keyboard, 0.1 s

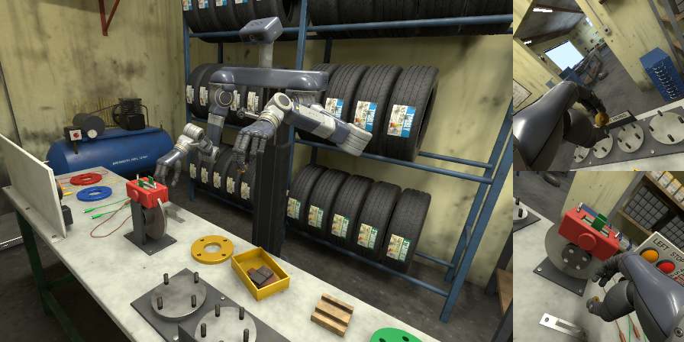R -321 418 949, -7 97 -23, -61 -22 -76, 29, tips 15 25 124, 24 69 125, 6 69 125, -10 40 66, -21 40 59. L -23 226 651, -18 90 -41, 38 44 81, 19, tips 15 -30 124, 23 -64 125, 6 -63 125, -10 -43 56, -22 -42 51. Base. Camera 1379, 2 34 94, 100 -5 0

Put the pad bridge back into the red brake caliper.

R> f18 w6 i3 l1 x1 L> x15
